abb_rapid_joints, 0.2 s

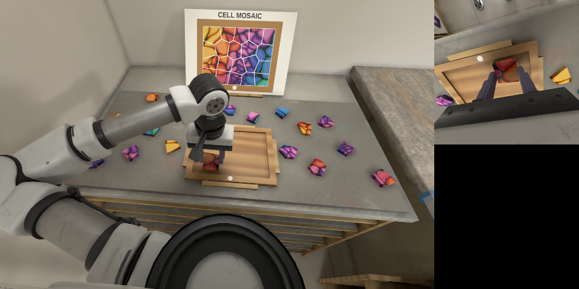R joints -79 91 79 139 81 97 119, 544 50 78, -1 -1 -100, 0 100 -1, 45. Torso joints 624. Base. Head 5 53. Camera 244 7 547, 60 5 -80, 9 -100 0
MoveAbsJ [-79.0,90.7,79.2,139.4,80.6,96.5,119.2], vmax, fine, tool0;
g_MoveTo 45.4;
Set_torso [624.2];
Set_base [0.0,0.0,0.0];
Set_head [5.2,53.1];

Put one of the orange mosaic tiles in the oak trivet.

MoveAbsJ [-83.3,89.7,80.9,139.1,82.7,96.7,123.3], vmax, fine, tool0;
g_MoveTo 39.6;
Set_base [-0.1,-0.1,0.0];
Set_head [5.1,53.0];
